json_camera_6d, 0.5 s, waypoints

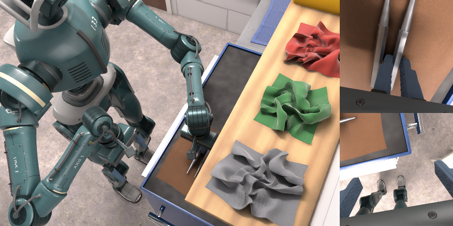R -113 144 976, 33 59 73, -50 77 -40, 110. L 103 117 1094, 12 50 86, -86 -38 34, 13. Base. Camera 1417, -12 -50 -86
{"right": {"position": [-0.113, 0.144, 0.976], "rotation": [0.801, 0.235, -0.551, -0.499, 0.770, -0.397], "gripper": 0.110}, "left": {"position": [0.103, 0.117, 1.094], "rotation": [-0.497, 0.779, -0.382, -0.859, -0.381, 0.341], "gripper": 0.013}, "base": [0.000, 0.000, 0.000]}

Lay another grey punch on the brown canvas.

{"right": {"position": [-0.113, 0.144, 0.975], "rotation": [0.801, 0.234, -0.551, -0.499, 0.770, -0.397], "gripper": 0.110}, "left": {"position": [0.103, 0.117, 1.094], "rotation": [-0.497, 0.779, -0.382, -0.859, -0.381, 0.341], "gripper": 0.028}, "base": [0.000, 0.000, 0.000]}
